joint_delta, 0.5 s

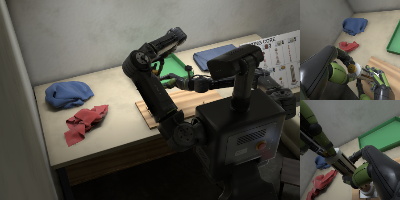R joints 73 23 -82 111 10 -53 148, 518 119 174, 24 91 -34, 97 -25 -1, 40, tips 16 24 124, 22 80 129, 7 77 125, -10 41 57, -22 41 52. L joints 127 16 -112 85 94 -103 118, 522 127 256, 0 0 -100, -50 -87 0, 19, tips 15 -30 125, 24 -64 127, 7 -63 126, -10 -40 66, -21 -39 59. Torso joints 329. Base. Camera -787 631 1180, 74 -27 -62, -37 -93 -4

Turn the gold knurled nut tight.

R500499500499501500500485t502528491i500502499m499479493r500502498l500501499 L500500501501499502497483t502480492i498510495m499507495r500500495l501500497 B500500500
